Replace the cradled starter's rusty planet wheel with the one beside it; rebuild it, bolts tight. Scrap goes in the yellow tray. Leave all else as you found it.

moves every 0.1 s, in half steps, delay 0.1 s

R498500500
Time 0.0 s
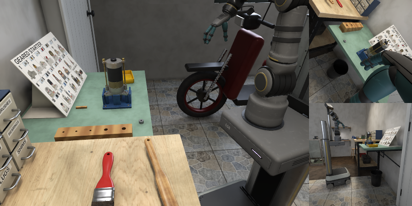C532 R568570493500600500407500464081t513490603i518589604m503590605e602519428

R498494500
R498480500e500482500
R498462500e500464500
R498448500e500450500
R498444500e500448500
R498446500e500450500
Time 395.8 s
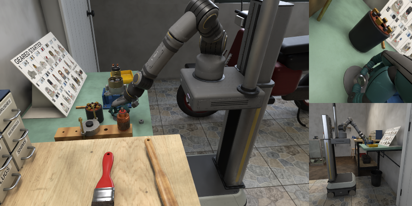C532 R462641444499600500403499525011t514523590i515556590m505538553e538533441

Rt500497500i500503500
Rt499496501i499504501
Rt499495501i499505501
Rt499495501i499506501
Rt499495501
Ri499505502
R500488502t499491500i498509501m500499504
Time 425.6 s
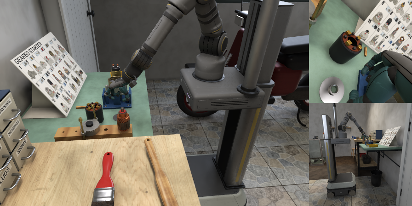C532 R462622446500600500404500527022t513514591i514560591m505537562e538517460

R501530494t501502500m500500501
R500512498
hold
R500500502
hold
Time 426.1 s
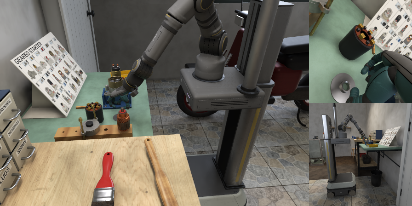C532 R462629444500600500403500526019t514517590i514561591m505537563e536522454

R498502502
R498516502
R500534502500498500500
R500546502
R500548502
R498542504
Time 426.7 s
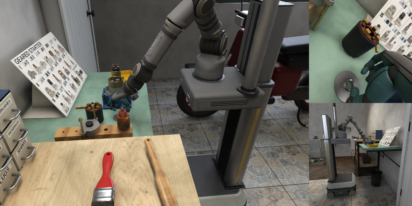C532 R462634444500600500403500525019t514517590i514561591m505537563e536526449

R498536504
R498522502
hold
Ri500501501
Rt500502500i500498501
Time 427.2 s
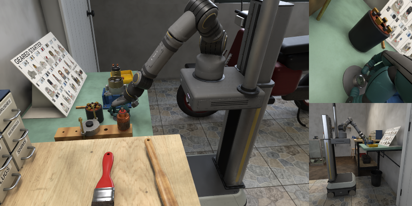C532 R462641445500600500403500525019t514517590i514561590m505537563e537533441

Rt500505500i500496501
hold
Ri500496501
Ri500496501
Rt500497500i500496501
